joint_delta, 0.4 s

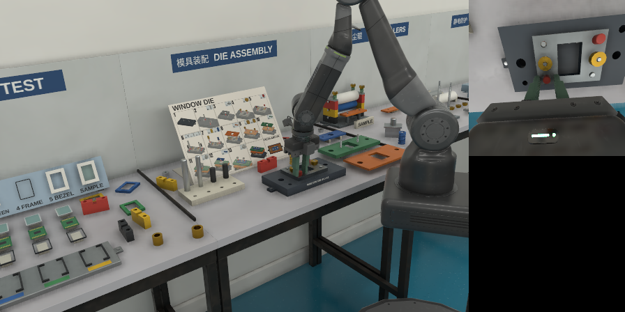R joints -7 37 116 -11 23 53, 435 -33 56, 8 -6 -99, -58 -81 0, 27. Torso joints 463. Base. Camera 127 1199 600, 38 -86 -35, -92 -38 -7

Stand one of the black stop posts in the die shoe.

R501417426550660445500 B500500500
